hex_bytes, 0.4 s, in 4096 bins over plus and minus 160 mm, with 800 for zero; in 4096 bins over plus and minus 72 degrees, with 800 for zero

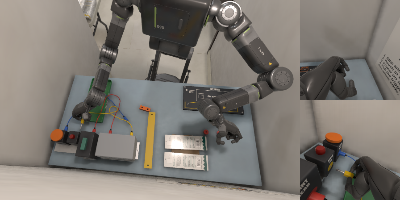R -381 918 271, -5 94 -33, -99 0 15, 3, tips 18 34 106, 18 58 108, 7 45 63, -10 43 56, -22 42 51. L 344 805 124, 6 80 -60, -99 0 -10, 17, tips 17 -25 107, 17 -70 108, 6 -44 74, -9 -40 66, -21 -39 59. Base. Camera 971, -1 92 39, 100 1 0

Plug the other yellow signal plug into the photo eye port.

860858881800800800FFF800800800800800800800800800800800800800800800800800800800800800D31800800800800800800800800800800800800800800800800800800
